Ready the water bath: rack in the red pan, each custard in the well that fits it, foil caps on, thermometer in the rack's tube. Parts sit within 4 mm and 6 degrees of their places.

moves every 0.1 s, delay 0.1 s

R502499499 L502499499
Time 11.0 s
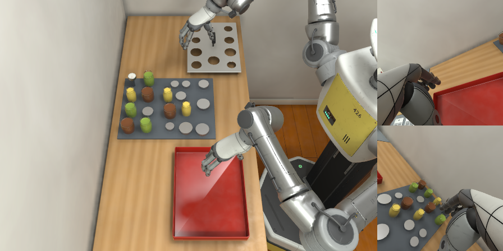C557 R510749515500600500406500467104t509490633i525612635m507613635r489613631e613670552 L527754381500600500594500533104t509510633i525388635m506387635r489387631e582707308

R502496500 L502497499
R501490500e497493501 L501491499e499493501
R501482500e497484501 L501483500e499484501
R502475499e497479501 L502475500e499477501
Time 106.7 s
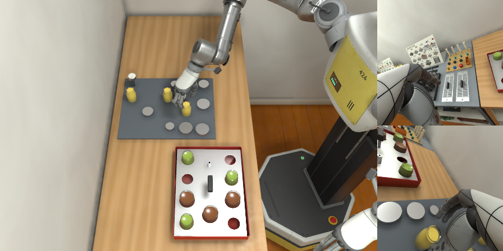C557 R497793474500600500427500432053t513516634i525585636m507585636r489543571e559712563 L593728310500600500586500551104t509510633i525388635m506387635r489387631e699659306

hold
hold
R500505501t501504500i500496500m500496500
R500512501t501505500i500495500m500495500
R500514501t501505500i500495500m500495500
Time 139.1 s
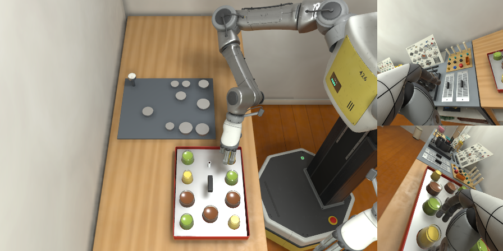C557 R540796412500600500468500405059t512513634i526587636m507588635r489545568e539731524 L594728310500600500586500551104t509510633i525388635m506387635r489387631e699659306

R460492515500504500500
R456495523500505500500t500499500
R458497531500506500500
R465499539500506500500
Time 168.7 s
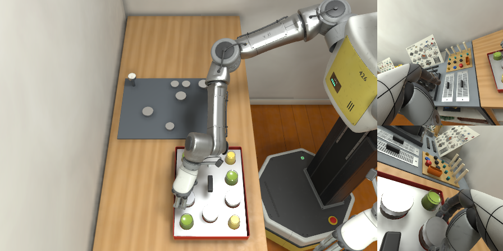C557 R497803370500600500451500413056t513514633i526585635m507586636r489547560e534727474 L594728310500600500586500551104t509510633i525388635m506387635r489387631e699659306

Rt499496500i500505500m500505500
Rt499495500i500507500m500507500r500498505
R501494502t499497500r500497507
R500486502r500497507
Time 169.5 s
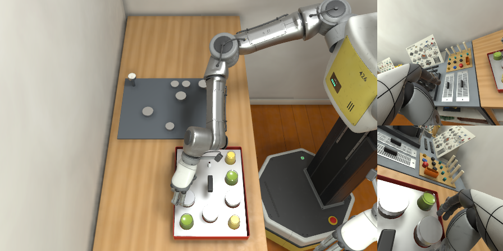C557 R495797374500600500449500414068t512509634i526593635m507593635r489543570e532724479 L594729309500600500586500551104t509510633i525388635m506387635r489387631e699659306

R479493554500504499500
R479495554500505499500
R479497555500505499500
R479497554500505500500
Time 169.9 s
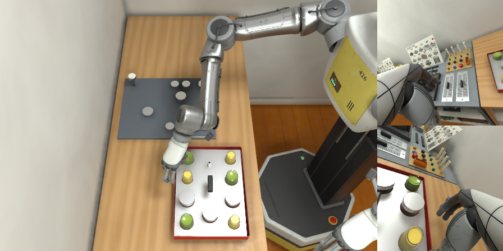C557 R488793392500600500445500416068t512509634i526593635m507593635r489543571e531720497 L593728310500600500586500551104t509510633i525388635m506387635r489387631e699659306

R479498554500506500500e504491537
R479499555501506500500e504490533
R479499555500506500500e506491533
R479500555500506500500
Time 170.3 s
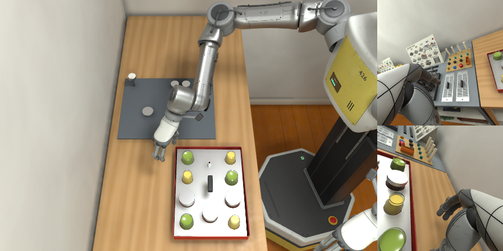C557 R479793414500600500439500421068t512509634i526593635m507593635r489543571e532717513 L594728310500600500586500551104t509510633i525388635m506387635r489387631e700659307

R479500555500506499500
R479501555501506500500
R479503554500506500500
R480505554500506500500e507493520
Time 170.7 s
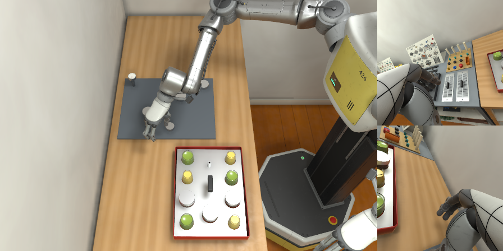C557 R469793439500600500432500427068t512509634i526593635m507593635r489543571e535714526 L594728310500600500586500551104t509510633i525388635m506387635r489387631e700659307

R480506554500505500500
R480509554500504500500
R481515550500504500500
R483522545501504500500
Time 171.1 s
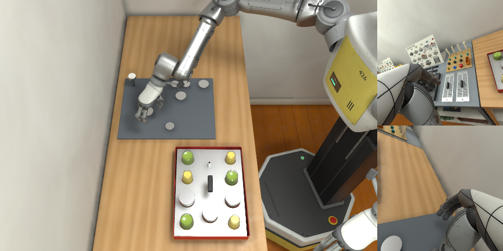C557 R460796461500600500427500432068t512509634i526593635m507593635r489543571e539712535 L594728310500600500586500551104t509510633i525388635m506387635r489387631e699659306

R487526534
R493524518
R499517506
R501507501
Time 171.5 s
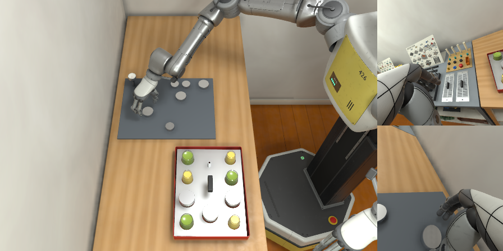C557 R455806475501600500424500435068t512509634i526593635m507593635r489543571e540716535 L593728310500600500586500551104t509510633i525388635m506387635r489387631e699659306

hold
hold
hold
hold
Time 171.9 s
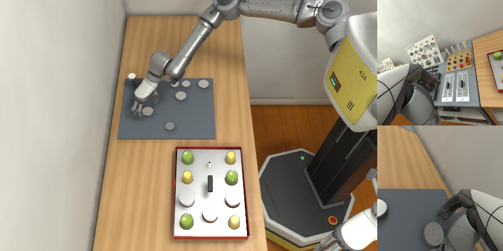C557 R455808475500600500424500435068t512509634i526593635m507593635r489543571e540718535 L594728310500600500586500551104t509510633i525388635m506387635r489387631e699659307

hold
R502499499
hold
hold
R501500500
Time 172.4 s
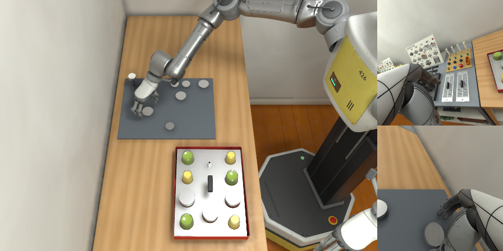C557 R455808475500600500424501435068t512509634i526593635m507593635r489543571e540718535 L593728310500600500586500551104t509510633i525388635m506387635r489387631e699659306

hold
R501500500t500503500i500498500m500498500
R501504502t501506501i500495500m500495500
R501510502m500495500
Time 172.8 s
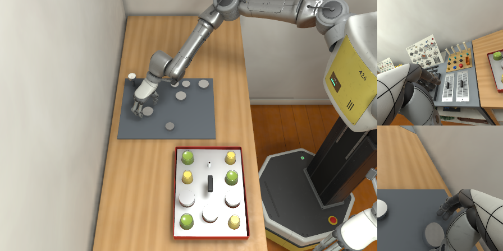C557 R455808475500600500424501435067t512509634i526593635m507593635r489543571e540718534 L593728310500600500586500551104t509510633i525388635m506387635r489387631e699659306

R501511502t501505500i500495500m500495500
R500509501i500495500m500495500
Rt501503500i500495500m500495500
R501501500t501504500i500495500m500495500
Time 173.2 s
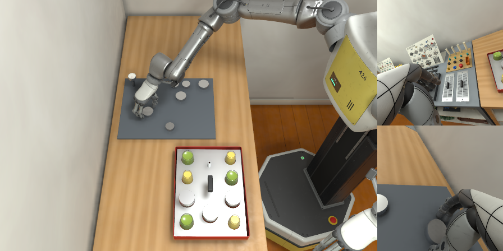C557 R454813475500600500424501435054t513516634i526586635m507586635r489543571e540721533 L593728310500600500586500551104t509510633i525388635m506387635r489387631e699659306

Ri500495500m500495500
Rt501504500i500495500m500495500
Rt500499500i500495500m500495500
Rt500502500i500499500m500499500
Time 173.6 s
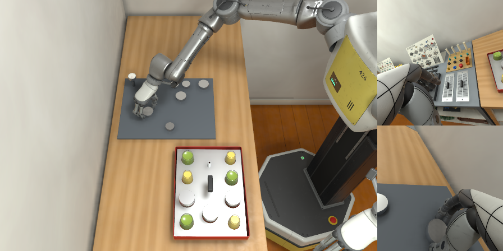C557 R454813475500600500424500435046t513519634i526581636m507581635r489543571e539721533 L594728310500600500586500551104t509510633i525388635m506387635r489387631e699659306

Rt501508499i499498499m500498499r500500499
Rt501514498i499496499m500496499r500500497
Rt501514498i499495499m500495499
R501499501t501514498i499493499m500493498r500500497
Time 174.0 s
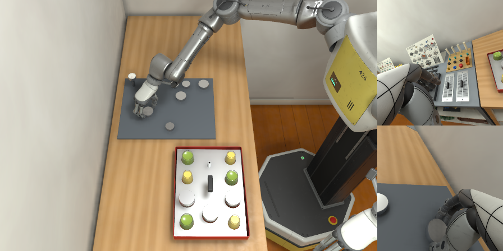C557 R454813475500600500424500435043t514520634i526580635m507580635r489543569e540721533 L594728310500600500586500551104t509510633i525388635m506387635r489387631e699659306

R501492501t501513498i499492499r500500497e498492499
R502483499t501513498r500500497
R503470494t501513498r500500497
R506463488t501513498r500501497
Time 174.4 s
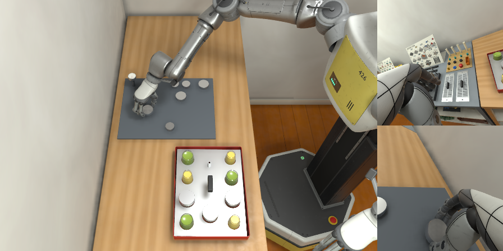C557 R455809475500600500424500435043t514521634i526579635m507579635r489543565e539718534 L593728310500600500586500551104t509510633i525388635m506387635r489387631e699659306

R509458477499499500500t501513498r500501497
R513461467499498500500t501513498r500501497
R515467458500497500500t501513498r500501498
R517474452500497499500t500513498e491489483
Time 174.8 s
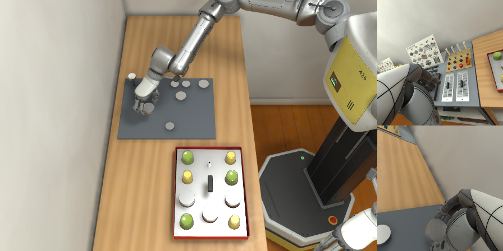C557 R458793465499600500425500434043t514521634i526579635m507579635r489545562e539711536 L594728310500600500586500551104t509510633i525388635m506387635r489387631e699659306

R518480448500497499500t500513498r500502499
R519485449500496500500t500513498
R520489448500495500500t500513498
R519491448499495500500t500513498
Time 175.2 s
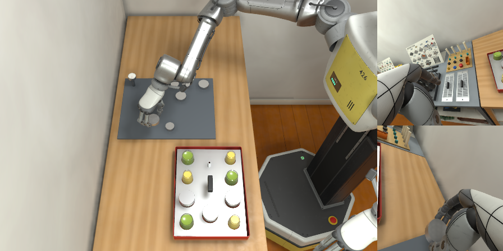C557 R465785443500600500429500430043t514521634i526579635m507579635r489547560e536708529 L593729310500600500586500551104t509510633i525388635m506387635r489387631e699658306

R519493447499496500500t500513498e489502467
R519495447500496500500t500513498
R519496447500495500500t500513498
R519497447499495500500t500513498
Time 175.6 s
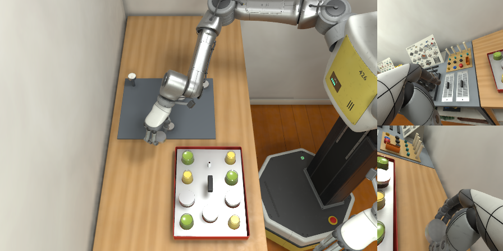C557 R472783424500600500433500426043t514521634i526579635m507579635r489547560e532709517 L594728310500600500586500551104t509510633i525388635m506387635r489387631e699658306

R519499447499495500500t500513498
R519499447500495500500t500513498e496505458
R519499448500496501500t500513498i500493499e497503456
R519499447500496501500t500513498e499504453
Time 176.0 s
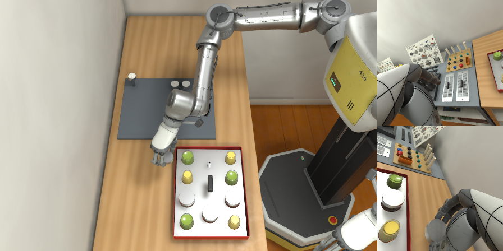C557 R480783399501600500439501421043t514521634i526579635m507579635r489547560e529711501 L593728310500600500586500551104t509510633i525388635m506387635r489387631e699659306

R519500447499495501500t500513498e502506454
R519501448499495500500t500513498e504506452
R519502449499496500500t500513498m499494499e507506452
R519502448500497501500t500513498e510506447
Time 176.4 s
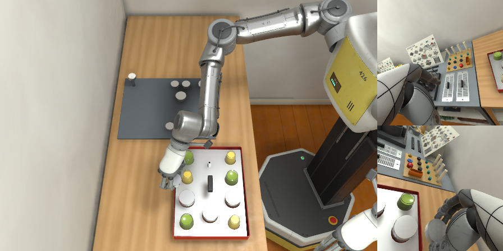C557 R487784376501600500444501417043t514521634i527579636m507579635r489547560e530713482 L594728310500600500586500551104t509510633i525388635m506387635r489387631e699659306

R519504448500497501500t500513498e514507447
R518506451499497501500t500513498
R515508459499497501500t500513498
R511509470t500513498
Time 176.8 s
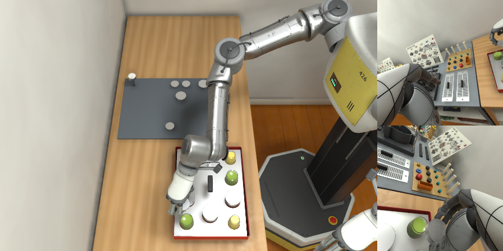C557 R495786355501600500448501415043t514521634i527579636m506579635r489547560e535715462 L594729309500600500586500551104t509510633i525388635m506387635r489387631e699659306

R507512484t500513498
R503513495t500513498
R501509501t500513498
Rt500513498
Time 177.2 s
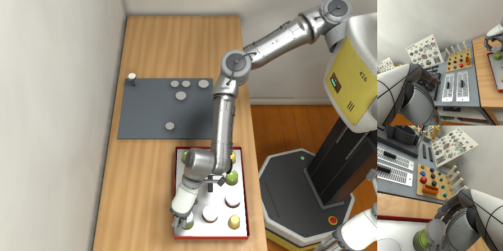C557 R497791349500600500449500414043t514521634i527579636m506579635r489547560e540719452 L594728310500600500586500551104t509510633i525388635m506387635r489387631e699659306

Rt500513498
Rt500513498i498493499
Rt500513498
Rt500513498
R500498503t500513498
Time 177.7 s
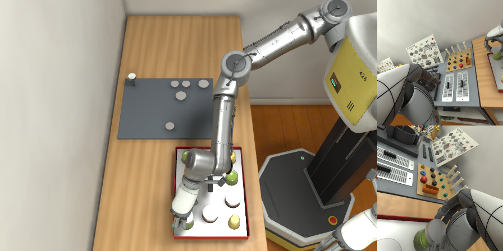C557 R497792348500600500449500414043t514521634i526579636m506579635r489547560e540720452 L594728310500600500586500551104t509510633i525388635m506387635r489387631e699659306

Rt500513498
R501498503t500513498
Rt499513498
Rt499513498
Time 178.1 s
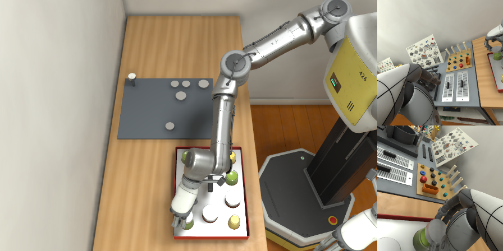C557 R497792349500600500449500414043t514521634i526579636m506579635r489547560e540720452 L594728310500600500586500551104t509510633i525388635m506387635r489387631e699659306

Rt499513498
R502502501t499513498
R503508501t499513498
R503512501t499513498
R502512501t499513498
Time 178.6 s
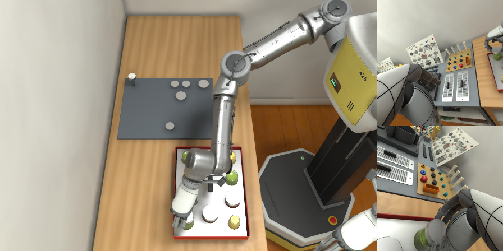C557 R497792349500600500449500414043t514520634i526579636m506579635r489547560e540721452 L594728310500600500586500551104t509510633i525388635m506387635r489387631e699659306

R501509502t499513498
R501507502t499513498
R501506502t499513498
R501506501t499513498
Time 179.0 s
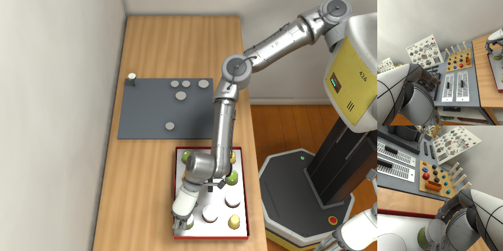C557 R497798349500600500449500414043t514520634i526579636m506579635r489547560e541724451 L594728310500600500586500551104t509510633i525388635m506387635r489387631e699659306

R502506501t498513498
R502506501t498513498
R501504501t498513498
Rt498514498
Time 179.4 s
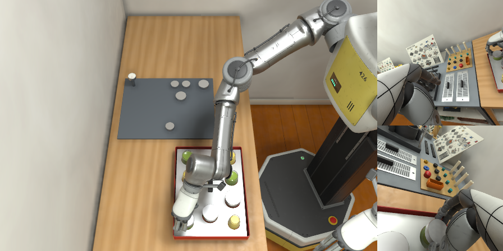C557 R497801349500600500449500414043t514520634i525579636m506579635r489547560e542726450 L594728310500600500586500551104t509510633i525388635m506387635r489387631e699659306

Rt498514498m501494499
Rt498514498i500494499
Rt498514497
Rt499507499i500497499m500497499
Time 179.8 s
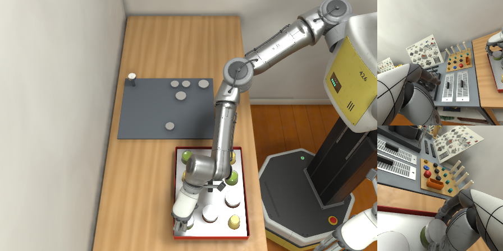C557 R497801349500600500449500414043t514520634i526579636m507579636r489547560e543727450 L594728310500600500586500551104t509510633i525388635m506387635r489387631e699659306

Rt500499500i499500500m499500500
R501499502i499501500
Rm500501500e501496496
Rt500499500i500501500m500501500
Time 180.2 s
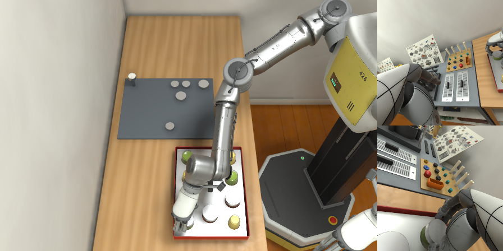C557 R497801349500600500449500414045t513518634i526580636m506580636r489547560e543727450 L594728310500600500586500551104t509510633i525388635m506387635r489387631e699659306

Ri500502500m500502500
Rt499496500i500505500m500505500
Rt499494500i500508500m500508500r500498505
R502494502t499492500i500510500m500510500r500497507
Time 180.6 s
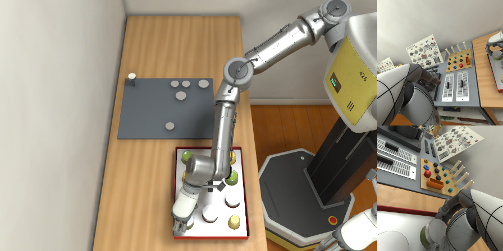C557 R497801349500600500449500414050t513517634i525582636m506582636r489547560e542725450 L594728310500600500586500551104t509510633i525388635m506387635r489387631e699659306

R502486503r500497507
R501481512r500499506
R500482526500501500500t500499500
R498486542500502500500
